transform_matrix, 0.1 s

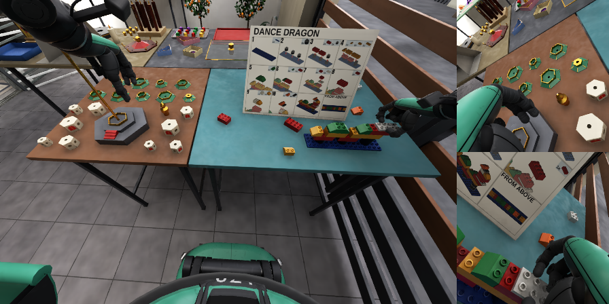R 533 -477 861, 1 0 -100, 100 0 1, 16, tips 19 25 106, 19 67 108, 6 45 63, -11 43 56, -22 42 51. L 511 288 1000, 0 0 -100, -96 -27 0, 60, tips 15 -9 125, 23 -84 126, 6 -84 125, -10 -41 66, -22 -39 60. Base. Head 3 44. Camera 160 6 1225, 57 4 -82, 5 -100 -1
right matrix: 0.002 1.000 0.009 0.533 1.000 -0.002 0.001 -0.477 0.001 0.009 -1.000 0.861; gripper: 0.016; thumb: 0.019 0.025 0.106; index: 0.019 0.067 0.108; middle: 0.006 0.045 0.063; ring: -0.011 0.043 0.056; little: -0.022 0.042 0.051
left matrix: 0.274 -0.962 -0.001 0.511 -0.962 -0.274 0.004 0.288 -0.004 0.000 -1.000 1.000; gripper: 0.060; thumb: 0.015 -0.009 0.125; index: 0.023 -0.084 0.126; middle: 0.006 -0.084 0.125; ring: -0.010 -0.041 0.066; little: -0.022 -0.039 0.060
base: 0.000 0.000 0.000
head: 0.052 0.768

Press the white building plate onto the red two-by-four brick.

right matrix: 0.002 1.000 -0.007 0.532 1.000 -0.002 0.002 -0.477 0.002 -0.007 -1.000 0.848; gripper: 0.001; thumb: 0.020 0.041 0.099; index: 0.021 0.050 0.100; little: -0.022 0.041 0.051
left matrix: 0.274 -0.962 -0.003 0.513 -0.962 -0.274 0.005 0.286 -0.006 0.002 -1.000 1.000; thumb: 0.015 -0.010 0.125; little: -0.021 -0.039 0.060
